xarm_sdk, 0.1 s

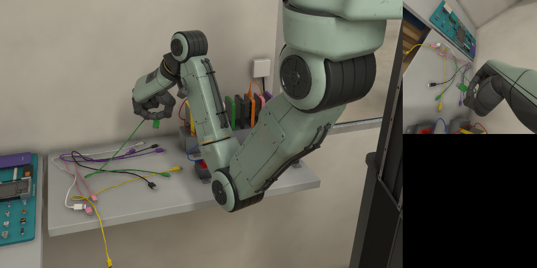R 381 -468 1056, -14 -37 -92, 98 -18 -8, 0, tips 23 48 129, 25 62 131, 8 54 76, -14 52 67. Camera 285 672 1612, -2 -88 -47, -100 2 -1
arm.set_servo_cartesian([380.9, -468.4, 1056.1, -175.0, 23.0, 81.7])
arm.set_gripper_position(0)
arm.move_thumb(22.8, 48.2, 129.1)
arm.move_index(25.1, 62.1, 131.0)
arm.move_middle(8.4, 53.8, 75.8)
arm.move_ring(-13.6, 51.6, 67.1)

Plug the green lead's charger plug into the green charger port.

arm.set_servo_cartesian([346.0, -502.3, 1077.9, -171.9, 28.7, 76.5])
arm.move_thumb(27.8, 77.8, 106.7)
arm.move_index(32.3, 35.1, 107.1)
arm.move_middle(8.4, 54.3, 75.5)
arm.move_ring(-13.6, 51.5, 67.2)
